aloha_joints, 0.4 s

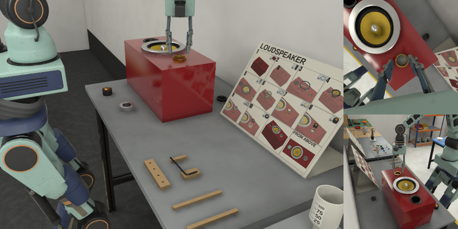R joints -12 25 -24 109 28 48 88, 508 -7 246, 9 18 -98, 90 -43 0, 50. Torso joints 396. Base. Camera 16 -979 549, 38 80 -47, 90 -43 0
[-0.213, 0.432, -0.412, 1.898, 0.488, 0.845, 1.529, 0.36, 0.396, 0.000, 0.000, 0.000]

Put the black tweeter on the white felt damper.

[-0.315, 0.293, -0.369, 1.959, 0.341, 0.923, 1.442, 0.44, 0.396, 0.000, 0.000, 0.000]
